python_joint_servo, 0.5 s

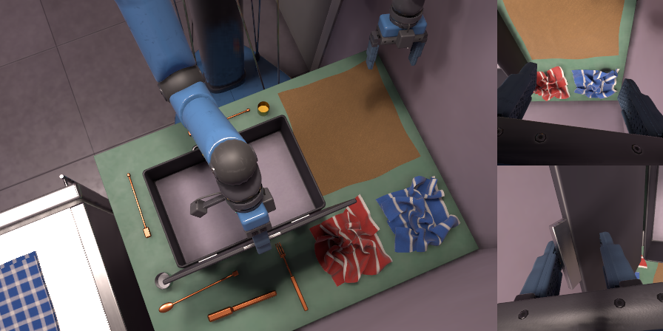R joints -7 22 112 -3 -104 -86, 617 -164 409, 52 1 -86, -86 -2 -52, 44. L joints 30 -18 141 15 -108 -39, 337 298 304, 34 -10 -94, 28 96 0, 94. Torso joints 841. Base. Camera 674 -210 1339, -21 8 -97, 37 93 0
right.servo_j([-0.116, 0.390, 1.958, -0.049, -1.809, -1.500])
right.gripper.move(0.044)
left.servo_j([0.521, -0.314, 2.468, 0.269, -1.885, -0.686])
left.gripper.move(0.094)
torso.move(0.841)
base.move(0.000, 0.000, 0.000)

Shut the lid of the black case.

right.servo_j([-0.135, 0.234, 2.168, -0.071, -1.797, -1.494])
left.servo_j([0.521, -0.315, 2.469, 0.269, -1.885, -0.687])
